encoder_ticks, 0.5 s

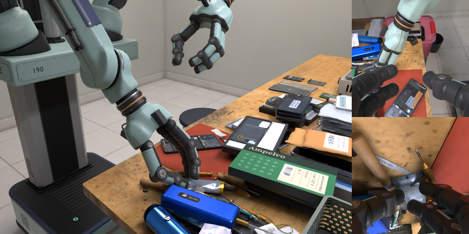R joints 2 57 -6 96 -21 -11 -77, 768 -174 30, 57 23 -79, -14 97 19, 11, tips 0 -20 176, 15 22 178, -15 6 176. L joints 25 55 49 90 -33 51 7, 646 -14 233, 0 -71 -70, -100 0 0, 36, tips 0 30 176, 15 -28 178, -15 -29 178. Torso joints 518. Camera 1080 -588 399, -58 70 -41, 77 64 1
2070,2701,1985,3142,1806,1925,1174,11,0,-20,176,15,22,178,-15,6,176,2327,2679,2603,3075,1675,2628,2132,36,0,30,176,15,-28,178,-15,-29,178,518

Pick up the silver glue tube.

2036,2685,1946,3202,1846,1876,1188,0,0,-13,174,15,17,176,-15,6,176,2327,2679,2603,3075,1675,2629,2132,36,0,30,176,15,-28,178,-15,-29,178,518
